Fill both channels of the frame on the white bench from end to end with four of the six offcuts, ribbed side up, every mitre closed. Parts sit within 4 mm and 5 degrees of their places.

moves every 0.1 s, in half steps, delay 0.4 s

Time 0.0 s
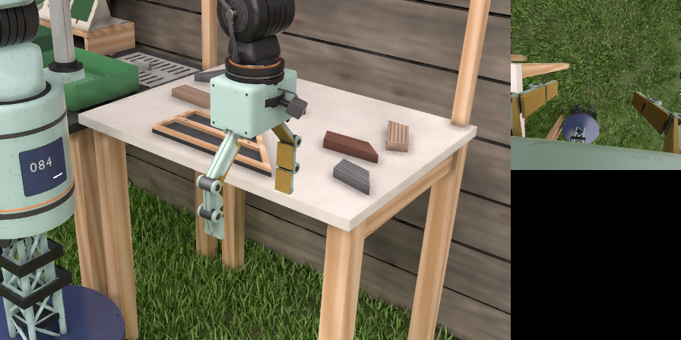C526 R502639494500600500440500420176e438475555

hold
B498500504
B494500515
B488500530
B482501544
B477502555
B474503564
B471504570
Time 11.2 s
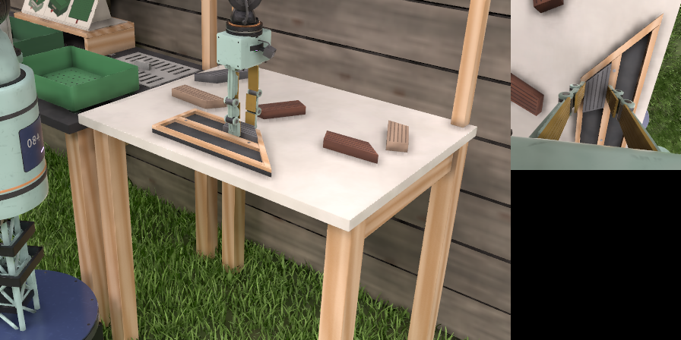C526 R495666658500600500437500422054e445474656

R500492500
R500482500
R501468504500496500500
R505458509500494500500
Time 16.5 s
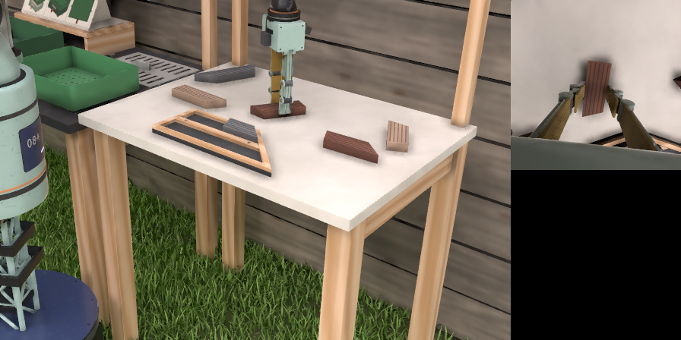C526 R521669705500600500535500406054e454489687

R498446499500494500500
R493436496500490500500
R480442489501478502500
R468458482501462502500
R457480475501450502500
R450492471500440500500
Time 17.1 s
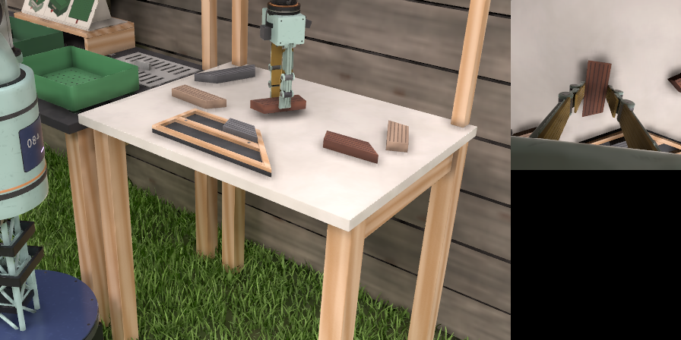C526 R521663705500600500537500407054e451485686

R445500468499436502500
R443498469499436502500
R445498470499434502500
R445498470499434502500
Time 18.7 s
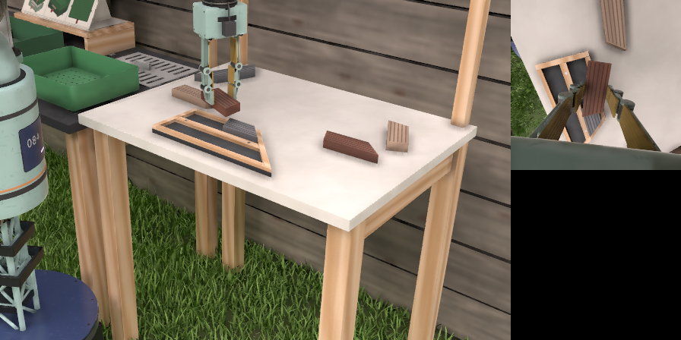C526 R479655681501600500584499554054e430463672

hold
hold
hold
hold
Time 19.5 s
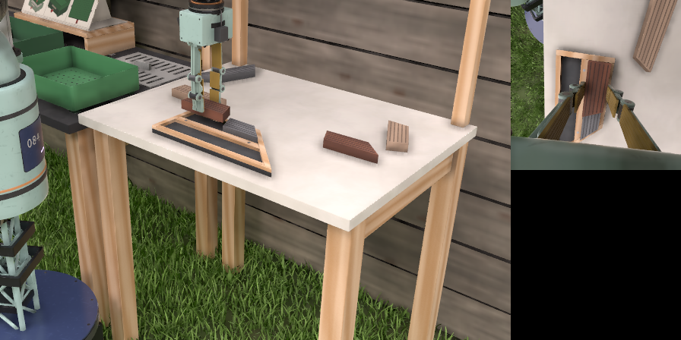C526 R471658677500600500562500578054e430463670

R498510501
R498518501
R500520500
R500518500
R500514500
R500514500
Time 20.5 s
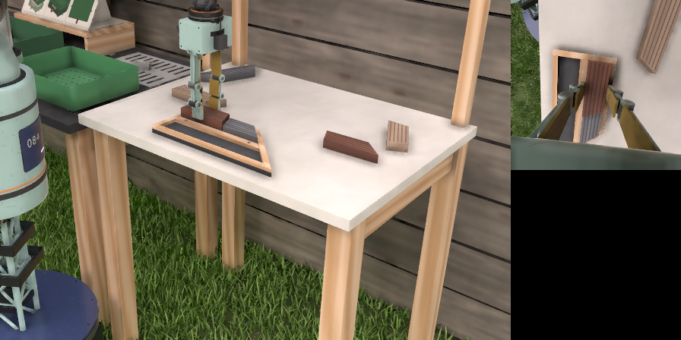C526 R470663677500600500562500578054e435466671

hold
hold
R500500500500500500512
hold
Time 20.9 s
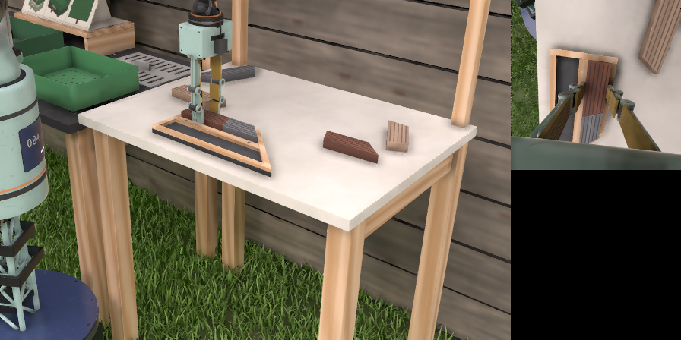C526 R471666677500600500562500578054e437468671

hold
hold
hold
R500490500
R500478500
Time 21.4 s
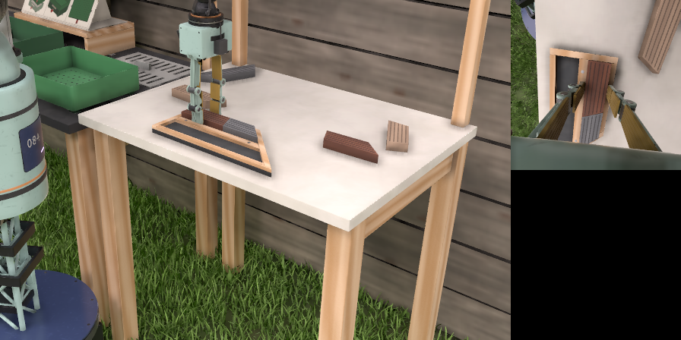C526 R471666677500600500562500578065e437468671

R499462504500502500500
R502454514500506500514
R506456534500518500500
R506466555500528500500
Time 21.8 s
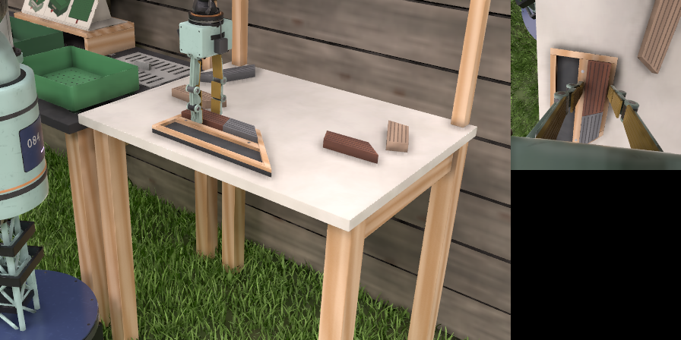C526 R471664677500600500562500578066e436468671

R508482577501540502500
R510494593501548502500
R513502602501552502500
R512502607502554499500
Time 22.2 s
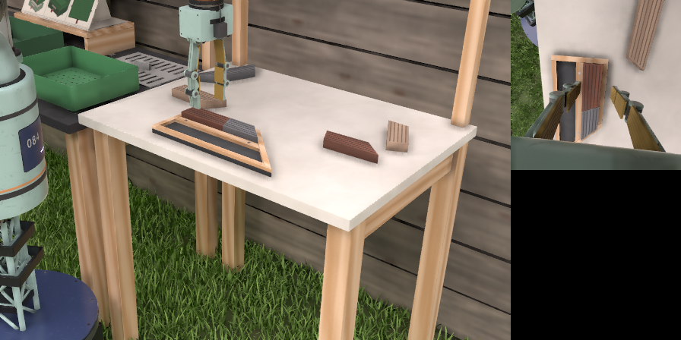C526 R471655682501600500570500572080e428462672

R510500605504554499500
R512500607504554499500
R512502607504556499500
R512502607504556499500
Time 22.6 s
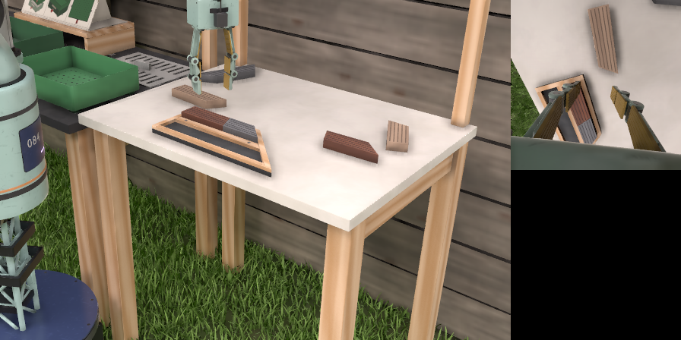C526 R474654702500600498591501542080e426462684

R512500605504554501500
R512500605504554501500
R512504607504554499500
R512506607504554499500
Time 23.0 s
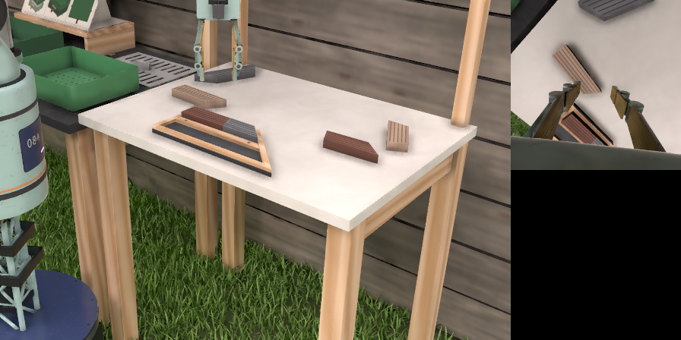C526 R476654725500600498600500501080e425466699

R512510607504554499500
R512514605506554498500
R511520603506554498500
R512520597504550499500
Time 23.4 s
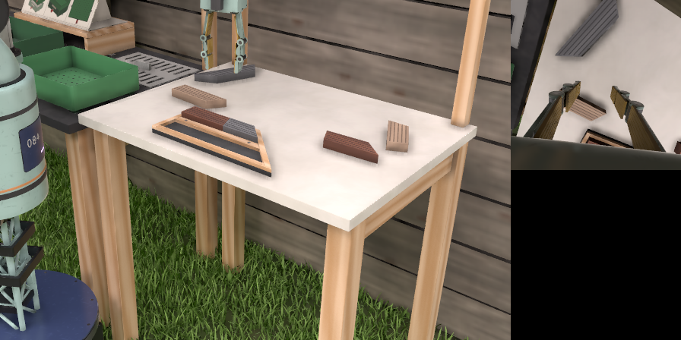C526 R479654748500600498592500461080e424471712

R510520583504542499500
R507518560504532499500
R506514536506518498500
R505510517506508498500
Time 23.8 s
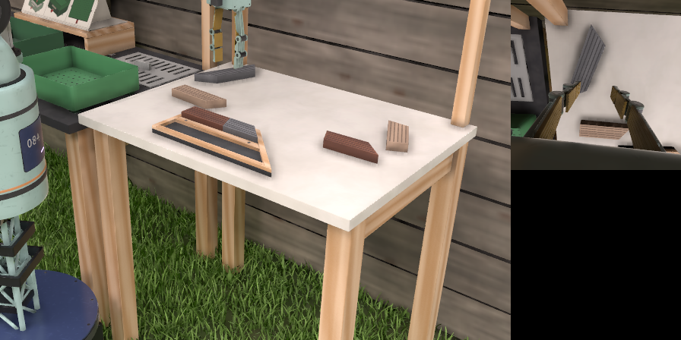C526 R482657770499600498568499427080e425478725

hold
hold
hold
R500500500
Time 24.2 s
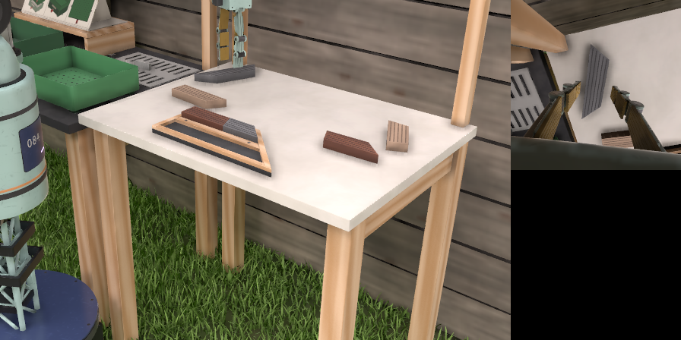C526 R483660782499600499552499415080e426485733

hold
hold
hold
R498508501
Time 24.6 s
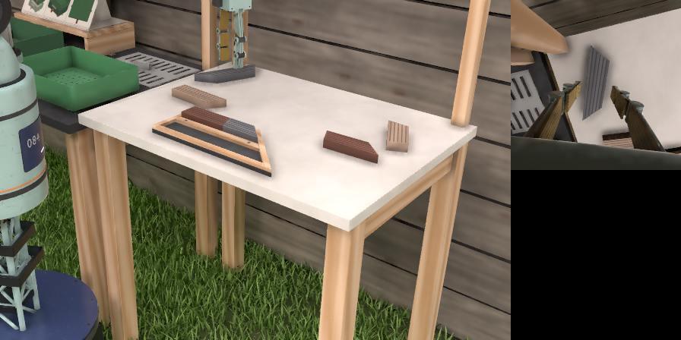C526 R483661782500600500552500414080e426485733

R498518501
R500528500
R500534500
R500530500
R500522500
R500510500
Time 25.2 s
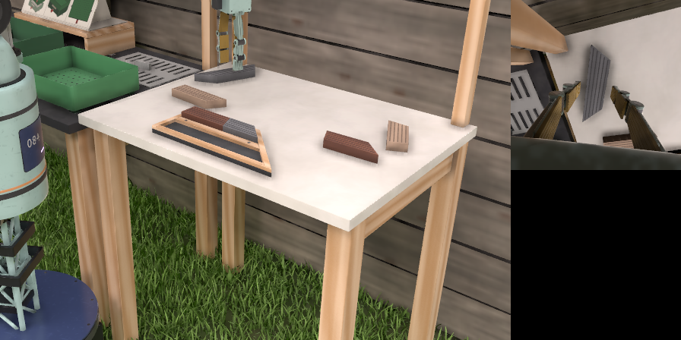C526 R483663782500600500552500414080e427486733

hold
hold
R500498500500500500460
R500500500500500500460
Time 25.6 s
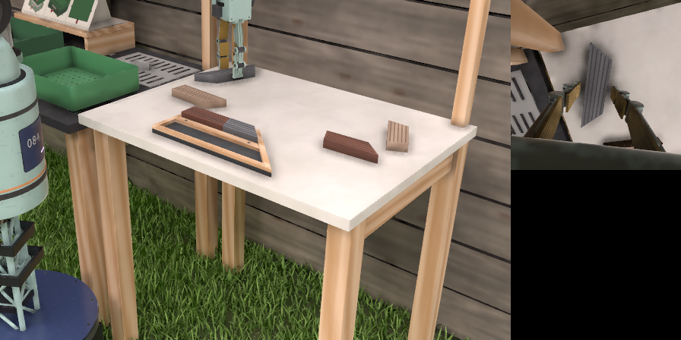C526 R483669782500600500552500414080e429490736

R500500500500500500460
hold
R500500500500500500460
R500500500500500500460
R500500500500500500490
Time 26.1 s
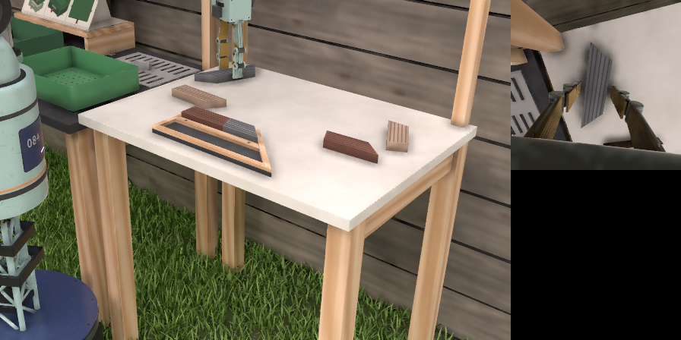C526 R483669782500600500552500414075e430490736

R500500500500500500490
R500500500500500500490
hold
hold
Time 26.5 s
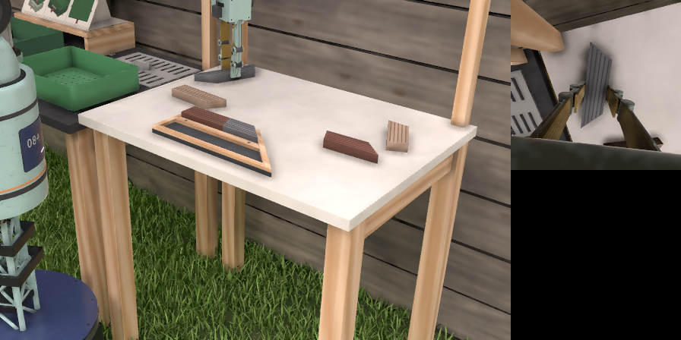C526 R483669782500600500552500414054e430490736

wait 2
R500486500
R502470499
R500448494500498500500
R500436485500494500500
R502440464498486501500
R503456441498478501500
R503480418499470502500
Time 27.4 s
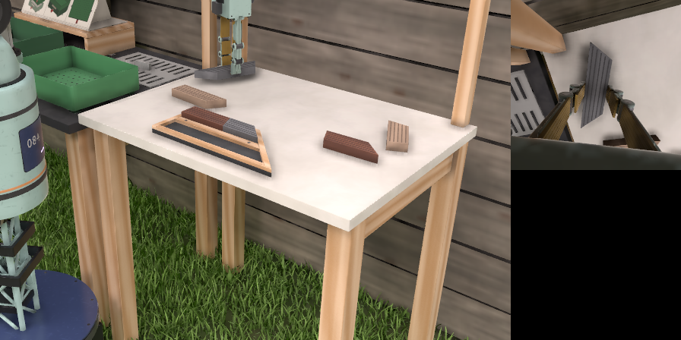C526 R483665782500600500552500415054e428488735

R502490401499464502500
R506498394498460501500
R505498390498460501500
R505498390498460501500
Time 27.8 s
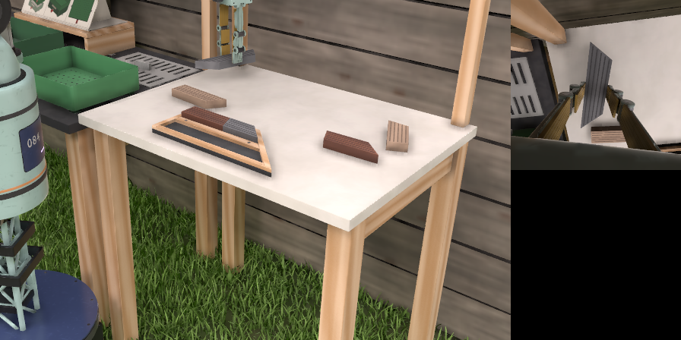C526 R484654772501600500563500422054e424479727

R503498391496460501500
R504500393496460501500
R504498393496460499500
R505498390496460499500
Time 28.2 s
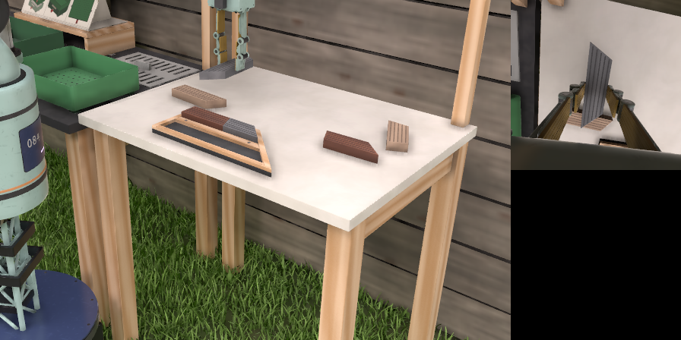C526 R484654752500600502581501441054e426473713

R505498390496460499500
R506498392496460501500
R504500393496460501500
R505500390496460499500
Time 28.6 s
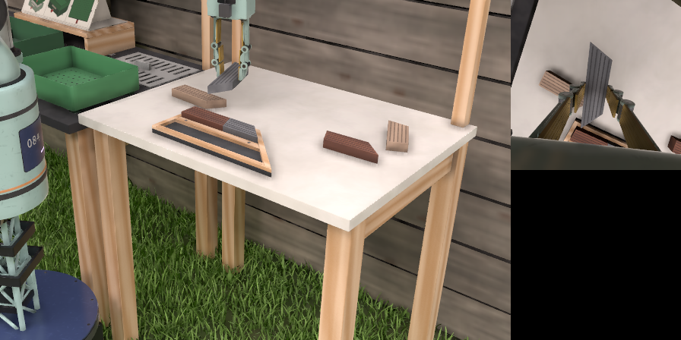C526 R485654726500600502596500473054e429469700

R505500390496458499500
R505498390496458499500
R505498390496460501500
R505498390496460501500
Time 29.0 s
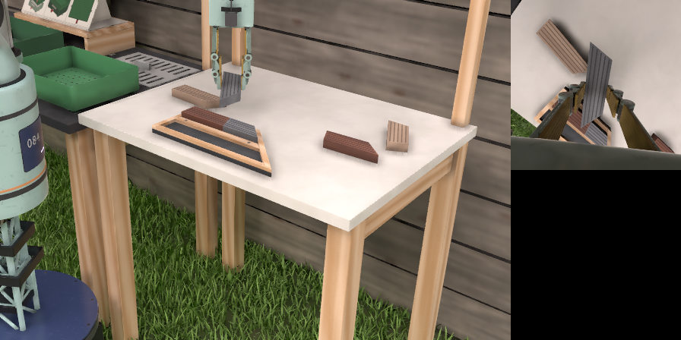C526 R486654702500600502600500503054e431466685

R506500392496460499500
R506504392496460499500
R506506392496460499500
R506510392496460499500
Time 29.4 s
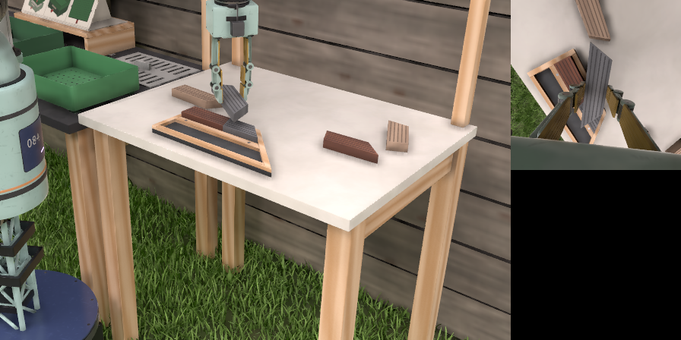C526 R487654679500600502594499534054e433465670

R504510399496464499500
R504510415496470499500
R504510434496476499500
R503508460494486500500
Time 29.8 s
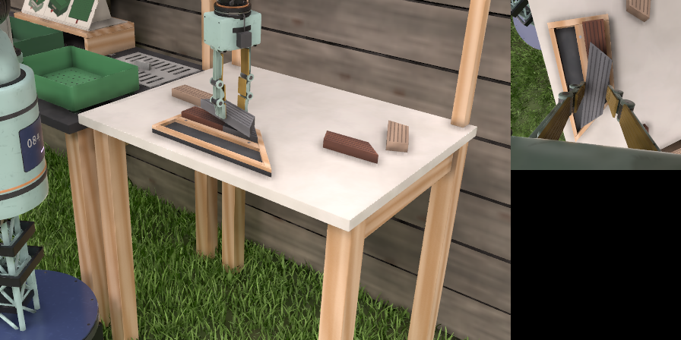C526 R488655655500600502579499562054e434465655

R501504481496494501500
hold
R502500499498498501500
hold
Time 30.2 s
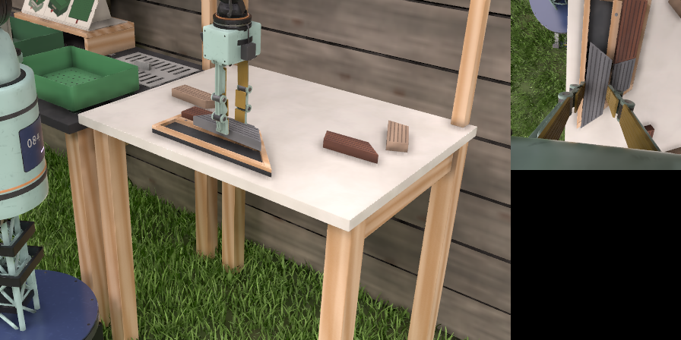C526 R489657638500600502564499577054e436467643

hold
hold
hold
hold
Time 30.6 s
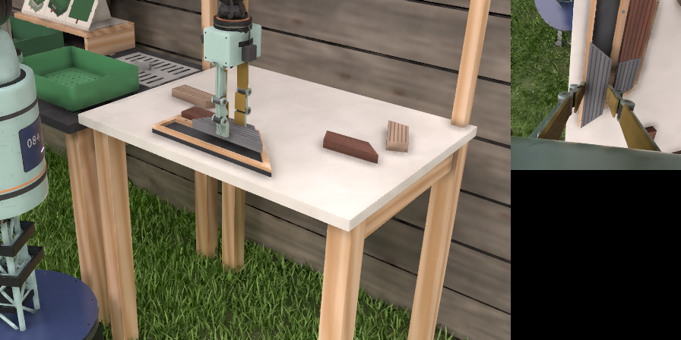C526 R489658637500600500562500579054e437467643

R502504499
R502510499500502500500
R502516499
R502518499
R500518500499500498500
R500516500
R500512500
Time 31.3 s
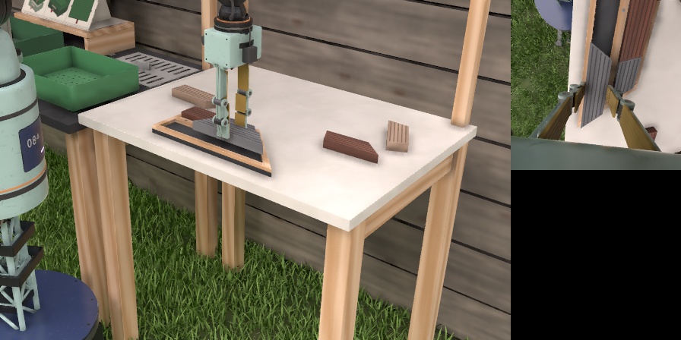C526 R489659637499600500563500578054e438468643

R500512500
R500510500
R502508499
hold
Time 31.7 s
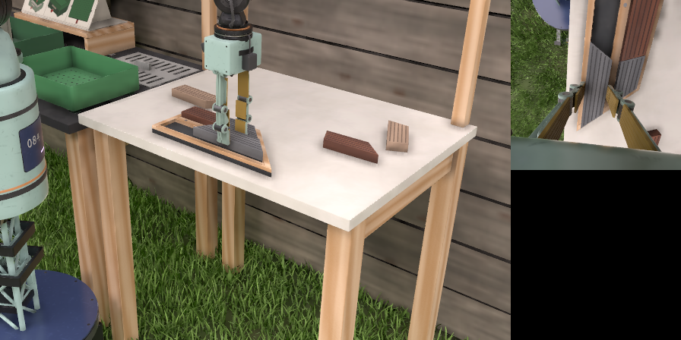C526 R489663637500600500563500578054e441471642

hold
hold
hold
R500500500500500500512
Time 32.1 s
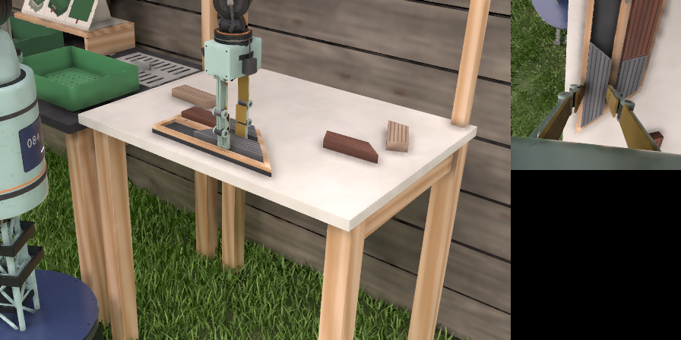C526 R490666637500600500563500578054e443473642

hold
hold
hold
R498498501
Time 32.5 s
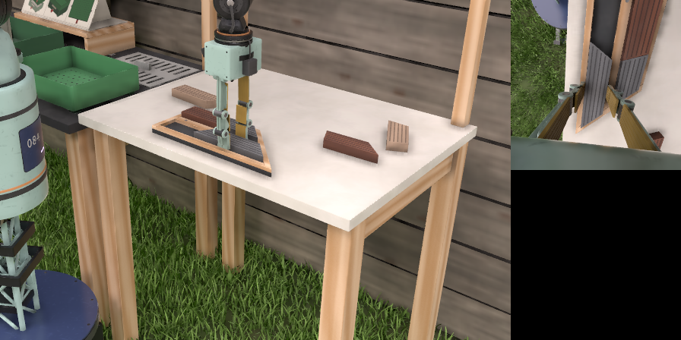C526 R490666637500600500563500578054e443473642

R498490501
R500476500
R507462502500502500500
R516452504500504500514
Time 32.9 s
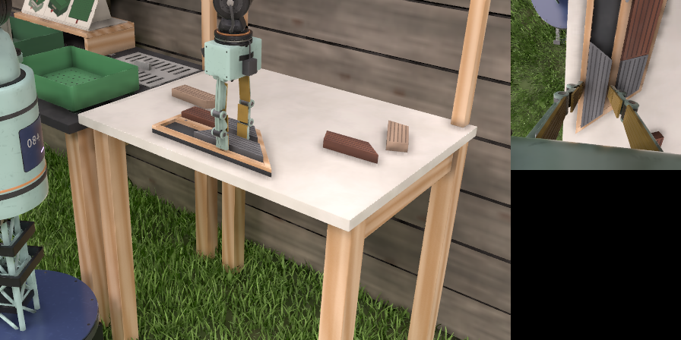C526 R490666637500600500563500578066e443473642

R536456508501510502500
R560468514501518502500
R585486519501524502500
R598496521500528500500
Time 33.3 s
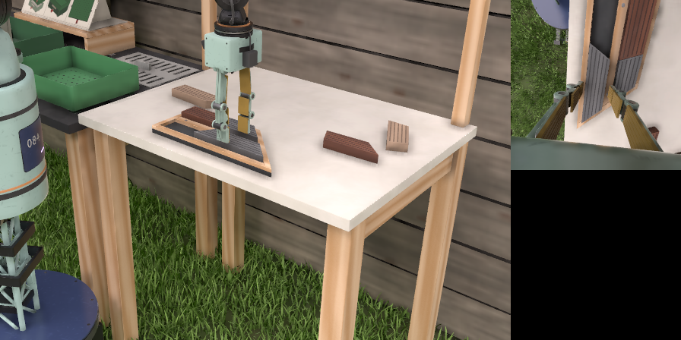C526 R490660637501600500564500577066e439470643

R605502524500530500500
R607502525499530498500
R609502524501530496500
R609502524501532496500
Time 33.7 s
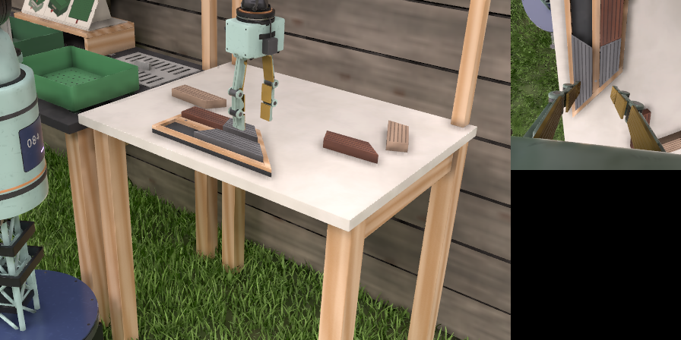C526 R505654640499600500574501567080e439469645

R609502524501532496500
R607504525501530496500
R607502523500530494500
R609504524500532494500
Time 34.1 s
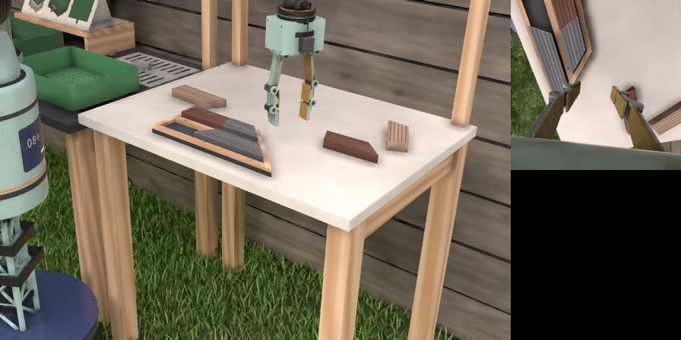C526 R525653645498600500586502551080e450479648

R609504524501532496500
R609506524501530496500
R609510524500530494500
R609516524498530494500
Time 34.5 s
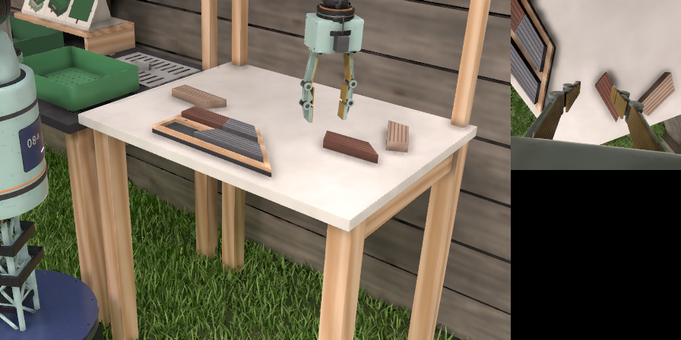C526 R551653651498600500596502526080e461491652

R607522523498530494500
R602526522500530494500
R585524519500524494500
R567522514500518494500
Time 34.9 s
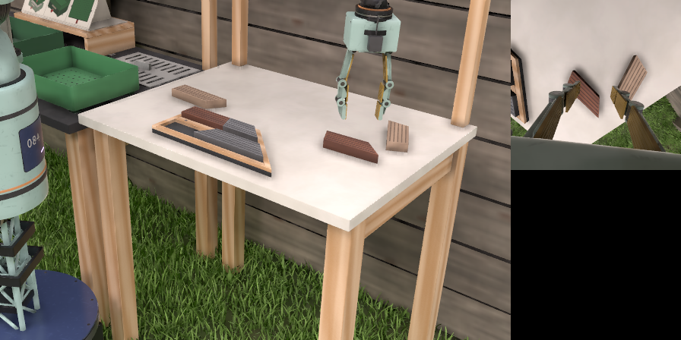C526 R574654656498600500600502503080e473508654

R543518510500512494500
R522512504
hold
R502502499501500496500
